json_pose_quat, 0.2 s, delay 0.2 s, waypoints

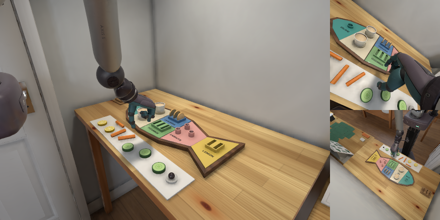R 475 37 98, 0 11 -99, 100 5 0, 37, tips 15 11 124, 15 82 125, 6 44 74, -10 41 66, -21 39 59. Base. Camera 164 -492 413, 57 71 -40, 77 -64 -2
{"arm": {"position": [0.475, 0.037, 0.098], "rotation": [0.039, -0.690, -0.722, -0.038], "gripper": 0.037, "thumb": [0.015, 0.011, 0.124], "index": [0.015, 0.082, 0.125], "middle": [0.006, 0.044, 0.074], "ring": [-0.010, 0.041, 0.066], "little": [-0.021, 0.039, 0.059]}, "base": [0.000, 0.000, 0.000]}

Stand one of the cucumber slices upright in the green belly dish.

{"arm": {"position": [0.434, 0.044, 0.088], "rotation": [-0.173, -0.627, -0.746, 0.142], "gripper": 0.039, "thumb": [0.015, 0.009, 0.124], "index": [0.015, 0.084, 0.125], "middle": [0.006, 0.043, 0.075], "ring": [-0.010, 0.040, 0.067], "little": [-0.020, 0.039, 0.060]}}
